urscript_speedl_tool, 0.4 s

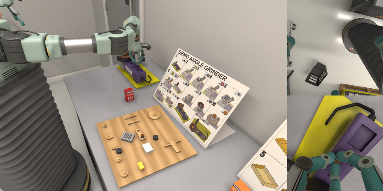R -36 547 1051, 11 99 6, -84 13 -52, 4, tips 0 -8 146, 9 5 146, -10 6 146. L -777 325 1133, 0 100 0, 95 0 -31, 142, tips 0 82 147, 71 -41 147, -71 -41 147. Base. Camera 663, 0 61 79, 100 0 0

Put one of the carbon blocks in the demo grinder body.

speedl(in_tool([-0.001, 0.003, 0.007, 0.05, 0.00, 0.00]), a=5) # right
rq_move(255) # right
set_thumb([0.000, 0.000, 0.000]) # right
set_index([0.000, 0.000, 0.000]) # right
set_middle([0.000, 0.000, 0.000]) # right
speedl(in_tool([0.000, 0.000, 0.000, 0.00, 0.00, 0.00]), a=5) # left
rq_move(0) # left
set_thumb([0.000, 0.000, 0.000]) # left
set_index([0.000, 0.000, 0.000]) # left
set_middle([0.000, 0.000, 0.000]) # left
set_base([0.000, 0.000, 0.000])
